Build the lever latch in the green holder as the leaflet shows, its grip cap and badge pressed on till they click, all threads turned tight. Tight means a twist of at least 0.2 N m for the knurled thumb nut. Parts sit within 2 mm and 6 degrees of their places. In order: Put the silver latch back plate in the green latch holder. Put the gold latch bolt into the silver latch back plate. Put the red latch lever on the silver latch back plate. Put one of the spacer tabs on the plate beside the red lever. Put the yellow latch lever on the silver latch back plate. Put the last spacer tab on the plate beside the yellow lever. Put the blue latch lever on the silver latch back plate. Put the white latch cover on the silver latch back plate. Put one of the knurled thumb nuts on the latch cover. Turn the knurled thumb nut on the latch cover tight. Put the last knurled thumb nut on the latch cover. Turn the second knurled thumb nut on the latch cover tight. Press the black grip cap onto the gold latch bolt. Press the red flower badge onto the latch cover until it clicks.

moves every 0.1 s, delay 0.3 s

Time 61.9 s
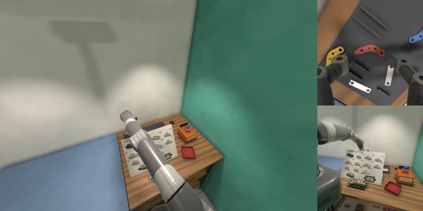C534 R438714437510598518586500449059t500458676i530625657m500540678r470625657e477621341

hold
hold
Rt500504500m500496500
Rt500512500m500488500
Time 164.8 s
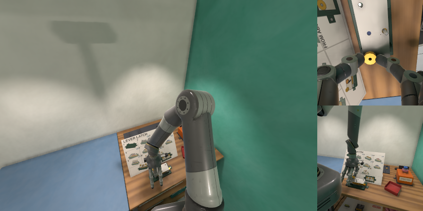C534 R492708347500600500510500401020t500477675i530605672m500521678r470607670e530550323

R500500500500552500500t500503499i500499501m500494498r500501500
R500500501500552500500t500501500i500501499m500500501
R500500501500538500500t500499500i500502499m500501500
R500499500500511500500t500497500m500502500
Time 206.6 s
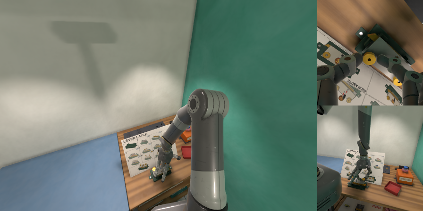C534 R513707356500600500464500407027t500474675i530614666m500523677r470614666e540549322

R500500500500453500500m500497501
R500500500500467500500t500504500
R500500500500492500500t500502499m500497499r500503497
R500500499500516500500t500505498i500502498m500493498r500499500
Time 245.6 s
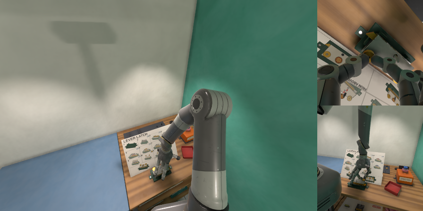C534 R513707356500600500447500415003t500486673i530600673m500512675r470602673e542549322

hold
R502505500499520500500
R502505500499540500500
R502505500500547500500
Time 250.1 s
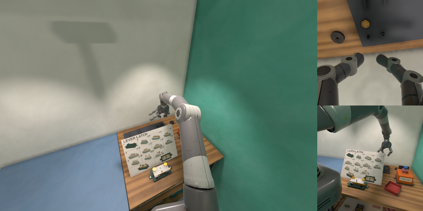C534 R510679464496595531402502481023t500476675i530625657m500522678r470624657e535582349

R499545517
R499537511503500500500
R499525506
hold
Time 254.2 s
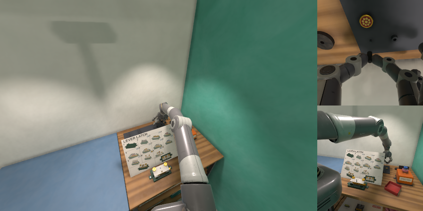C534 R509705475495593537402503480004t500484675i530596675m500512677r470596676e532608358

R500446472496485498500
R500441469495484498500
R500440468495484498500
R499441466495483498500
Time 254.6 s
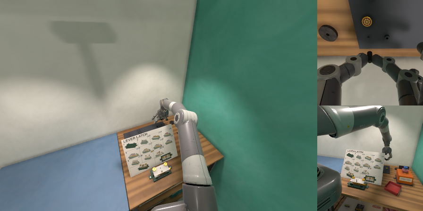C534 R509689467492594534406505466004t500484675i530594676m500512677r470594677e536595355

R499444464494482498500
R499449458495481499500e516465473
R499456451495481500500e518464468
R500465444495481500500e516465464
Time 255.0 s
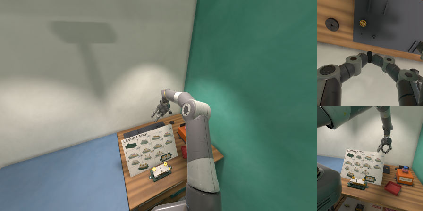C534 R509663453488596526418505442004t500484675i530594676m500512677r470594677e542574344

R499474439495481500500e514467462
R498484436495481500500
R498492434496482501500
R499500433496482502500
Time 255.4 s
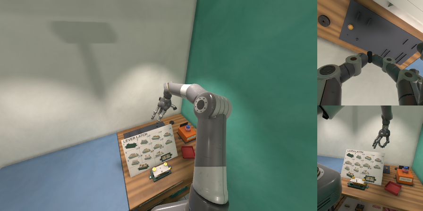C534 R508645430483597517439503421004t500484675i530594676m500512677r470594677e549557329

R499504435496482502500
R499508447497485502500
R499511460497488502500
R499513467497490502500
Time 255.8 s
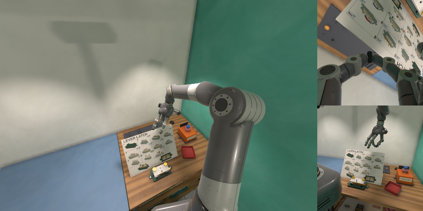C534 R508643401479597508463499407004t500484675i530594676m500512677r470594677e553543310

R499515467498490502500e515499490
R499521464498488502500e531506495
R501526463498487502500e537511499
R500533462499486503500e539515503
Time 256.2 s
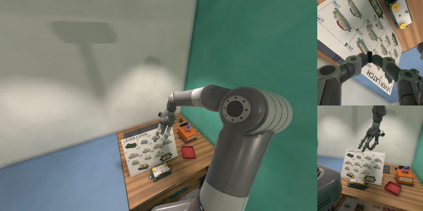C534 R507648382476597502480497402004t500484675i530594676m500512677r470594677e554538298

R498543460499484504500e540520511
R499550460499483504500e539526518
R500554463499483505500e535531523
R500553466499484505500e533535525
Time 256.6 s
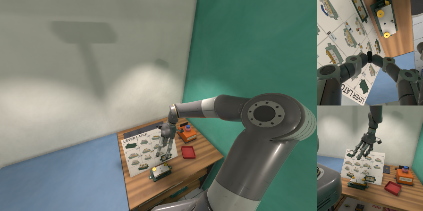C534 R507661365473596495501495400004t500484675i530594676m500512677r470594677e569542297

R499550469500486504500e534541526
R499543477500490503500e531542523
R500534487500495501500e521536520
R500523495e509521514
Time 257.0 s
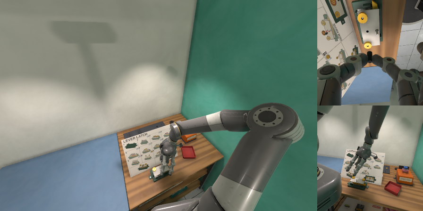C534 R507685349468594486527495404004t500484675i530594676m500512677r470594677e585555307

R500510498e501507506
Re499500501
R500499500500500500500
hold
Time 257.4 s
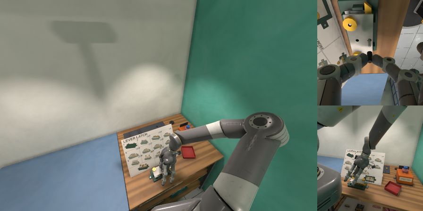C534 R507698344467593484534496406004t500484675i530594676m500512677r470594677e595571316

hold
R500506501t500516493i500501500m500476489r500501499
R500512501t500521490m500469484
R500512501t500522489m500468482
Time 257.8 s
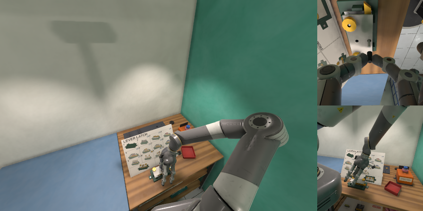C534 R507699344467593484534496406004t500484675i530594676m500512677r470594677e595571316

R501509501500500499500i500499501m500467482
R501505500
Rr500499500
hold
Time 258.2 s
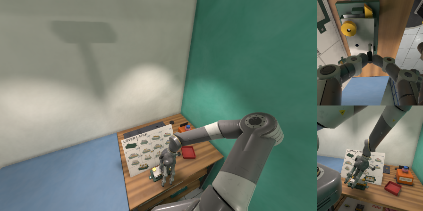C534 R506703344467593484534495406003t500485675i530596676m500512677r470595676e594573319

hold
R501502501
R501500501
R501500500
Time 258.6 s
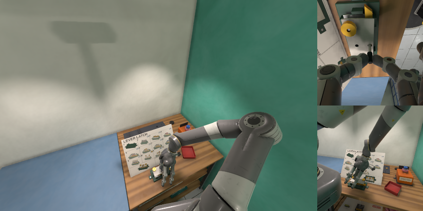C534 R506703344468593484534495406003t500486674i530595677m500512677r470594676e594573319

hold
hold
R501501500
hold
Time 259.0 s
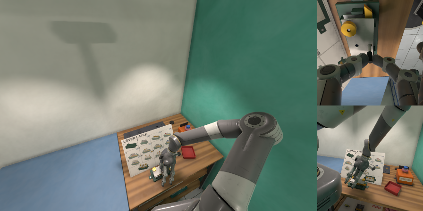C534 R507702344468593484534495406003t500486674i530595677m500512677r470594676e594573319

hold
R500503500
R500505500
hold
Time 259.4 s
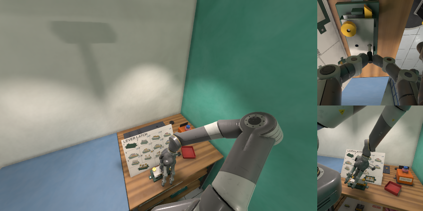C534 R507702344468593484534495406003t500486674i530595677m500512677r470594676e594573319

hold
R501502501
R501500501
hold
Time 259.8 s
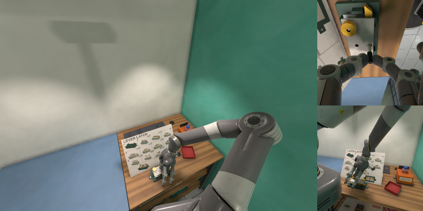C534 R506703344468593484534495406003t500486674i530595677m500512677r470594676e594573319

hold
R500501500
R499500499
R500499499
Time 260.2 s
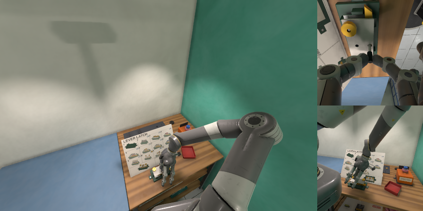C534 R507703344468593484534495406003t500486674i530595677m500512678r470594676e594573319

hold
R501500500
R501500501
hold
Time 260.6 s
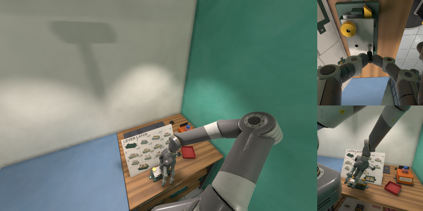C534 R507702344468593484534495406003t500486674i530595677m500512678r470594676e594573319

R500500501
hold
R499501500
R499502499
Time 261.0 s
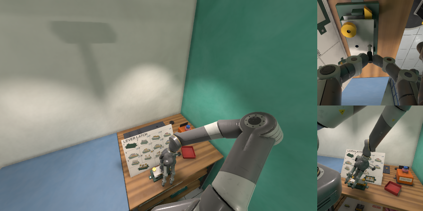C534 R507702344468593484534495406003t500486674i530595677m500512678r470594676e594573319

R500504499
R500503500
hold
hold
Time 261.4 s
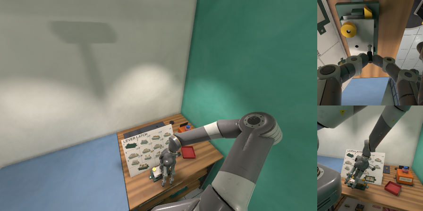C534 R507703344468593484534495406003t500486674i530595677m500512678r470594676e594573319

R500505500
R500510500t500520491m500466481
R500510500
R500508500
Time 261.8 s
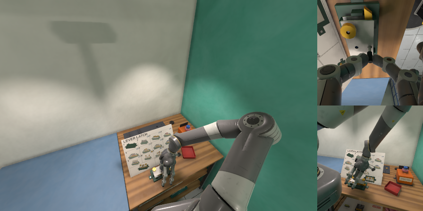C534 R507704344468593484534495406003t500486674i530595677m500512678r470594676e594574320

R500506500
R500507500
R500509500
R500510500
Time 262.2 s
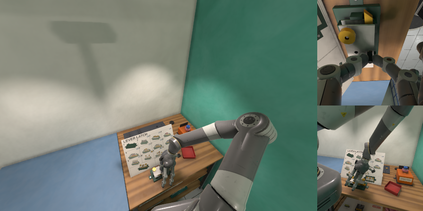C534 R507708344468593484534495406003t500485675i530595677m500512677r470594676e593576322

R500510500
hold
hold
R500503499
R501499499t500515494m500473487
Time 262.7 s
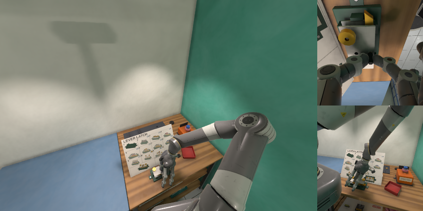C534 R506708345468593484534496406003t500487674i530595677m500513677r470594676e593576323

R500499499499500500500t500506498m500491497
Rt500500499m500501500
Rt500499499m500502500
Rt500497499m500503499
Rt500496500m500503500
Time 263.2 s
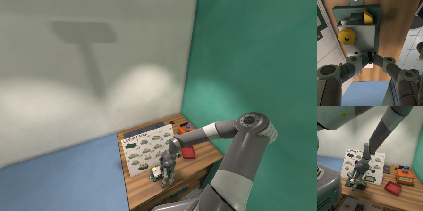C534 R507708344468593484534495406004t500485675i530595677m500513678r470594676e593576322

Rt500493501i500515492m500506500r500514493
Rt500493501i500519489r500517491
Rt500495501i500519489m500503500r500521488
Rt500498501i500516489r500515490
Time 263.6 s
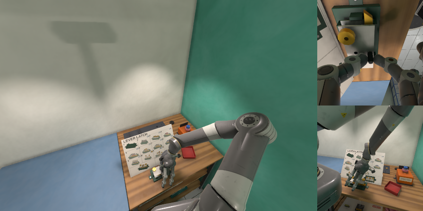C534 R507708344468593483534495406010t500483674i530595677m500516678r470594676e593576322

R500498500i500512491r500512491
R501489501i500508493r500509493
R503479502
R506468507500502499500
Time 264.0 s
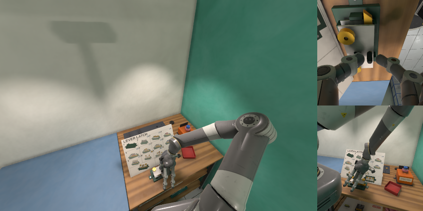C534 R507708344468593483534495406021t500477675i530616664m500521678r470615664e593576322

R509460515499504499500t500503500m500497500r500501499e508486476
R511460531498509497500t500503499i500502498m500494498r500499500e504489483
R513462544498514496500t500502500i500503497m500498500r500500499
R512463550498516495500t500504499i500502498m500493498r500499501
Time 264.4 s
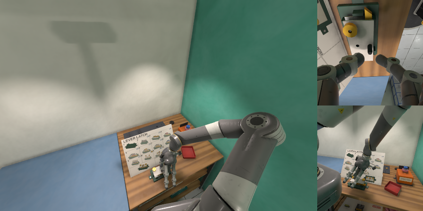C534 R508699345468593484533495406021t500477676i530622660m500521678r470624657e594571316

R512463551498517495500t500501501i500504497m500501501r500502499
R512463550498517495500t500503499i500503497m500495498r500499502
R513463551499517495500t500499501i500504496m500503501r500501500
R513464551499517495500i500502498
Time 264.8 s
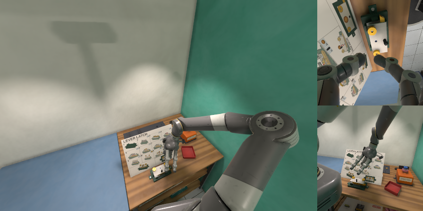C534 R514679365472595488511491401012t500480675i530621661m500515677r470624657e591563311

R513464551499516495500
R513463551500517496500m500502501
R512464551500517496500
R512467552500518496500
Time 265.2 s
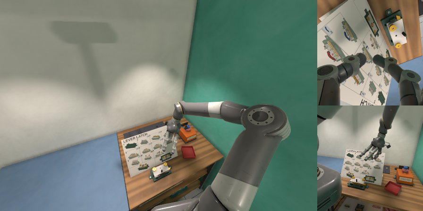C534 R520662388476597492484488402014t500480676i530624657m500517677r470624657e583560315

R510475555501520495500
R506490558501523495500e477518533
R501506559501525495500e476527538
R496527554502524496500e476531536
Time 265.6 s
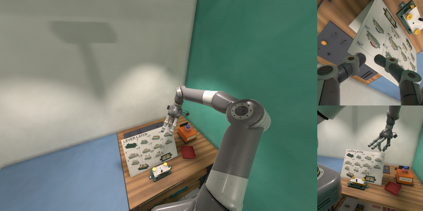C534 R525648408480598496461489409015t500480676i530625657m500518678r470624658e576560321

R491542545503522496500
R489551537503520497500
R487555533503518498500
R487557531503517498500
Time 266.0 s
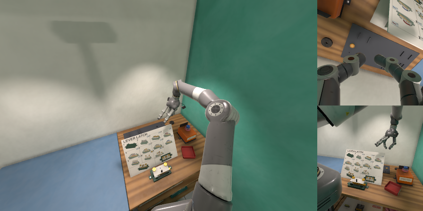C534 R526650433486599503430492429015t500480676i530625657m500518678r470624658e564571337

R486557530504517498500
R486557529504517498500
R487557528504517499500
R489554524504513499500
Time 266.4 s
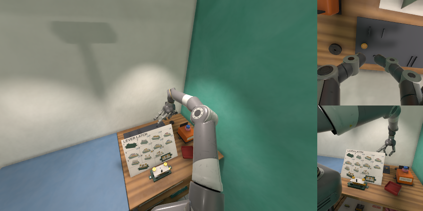C534 R521673449491599508412496452015t500480676i530625657m500518678r470624658e554587350

R492549517503509499500
R496540510
R499532506502501500500
R499519503
